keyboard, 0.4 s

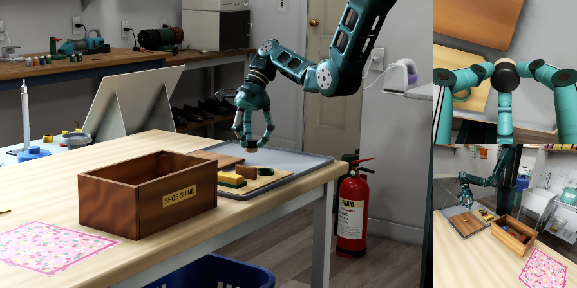R 98 442 1901, -1 100 1, 76 0 65, 30, tips 0 -23 152, 20 12 152, -21 12 152. Base. Camera 512, 0 23 97, 100 -1 0

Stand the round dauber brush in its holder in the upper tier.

> d25 r2 s81 q3 x15 middle 1 -1 -1
